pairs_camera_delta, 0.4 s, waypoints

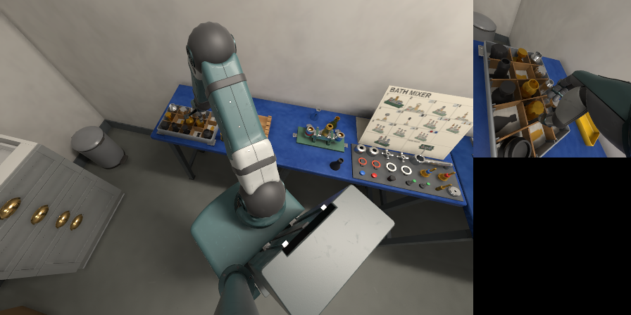R -194 -214 962, -1 46 89, -42 -80 42, 40, tips 15 19 124, 22 74 125, 4 74 125. Base. Head -38 62. Camera 856, 0 -47 -88

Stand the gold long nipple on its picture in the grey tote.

position x=+117 y=+64 z=-34 rotation rx=-0.4 ry=+4.8 rz=+7.9 grip=-1 thumb thumb_x=+0 thumb_y=+0 thumb_z=+0 index index_x=+0 index_y=+0 index_z=+0 middle middle_x=+0 middle_y=+0 middle_z=+0 | base forward=+0 left=+0 turn_left=+0.0 | head pan=-0.1 tilt=+0.0
